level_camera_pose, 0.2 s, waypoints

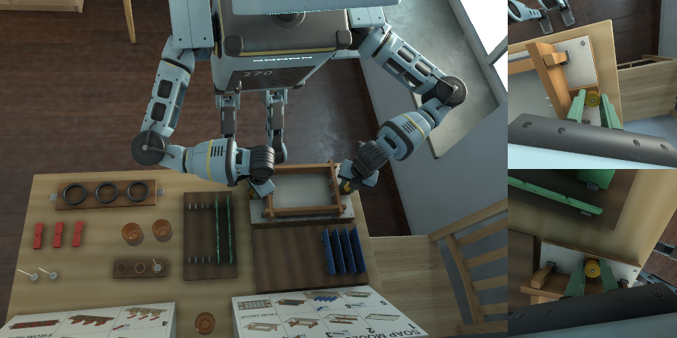R 117 1072 469, 0 100 0, -57 0 82, 26. L 432 1069 500, 0 100 -1, 94 0 -34, 26. Base. Camera 1914, 10 88 46, 99 -11 0
R529768367500600500443500582026 L608767375500600499594500466026 B500500500

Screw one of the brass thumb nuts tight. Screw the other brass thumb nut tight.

R529767367500600500471500596000 L608767375500600499580500439000
